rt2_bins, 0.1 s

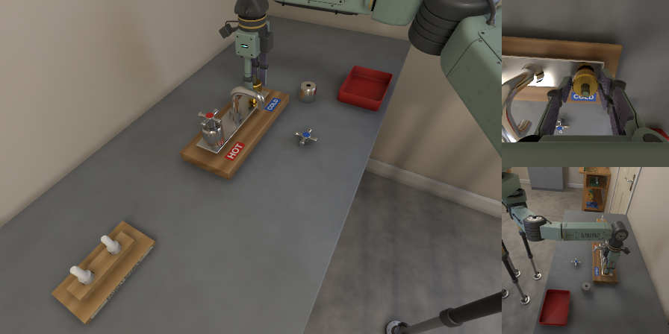R 826 -216 841, 0 0 -100, 19 -98 0, 46. Base. Camera 445 286 1243, 40 -50 -77, -80 -60 -3

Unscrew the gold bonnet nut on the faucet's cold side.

0 128 128 128 128 128 84 157 128 128 128
